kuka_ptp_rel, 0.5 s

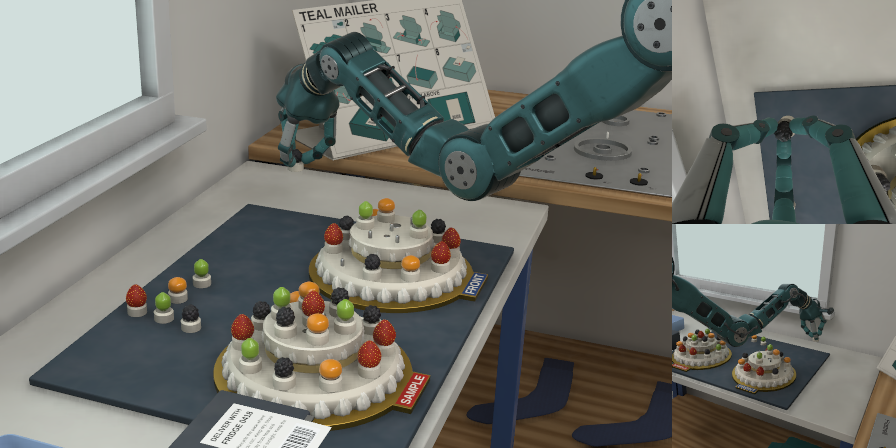R joints 7 41 78 -14 -60 -166, 711 -112 135, 33 -12 -94, -88 33 -35, 17, tips 0 -17 152, 14 8 152, -14 8 152. Torso joints 678. Base. Camera -253 1100 684, 54 -74 -40, -81 -59 1

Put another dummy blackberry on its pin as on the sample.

PTP_REL {A1 -2.58, A2 -14.73, A3 36.81, A4 -6.87, A5 -23.38, A6 0.53}
GRIP(2.3)
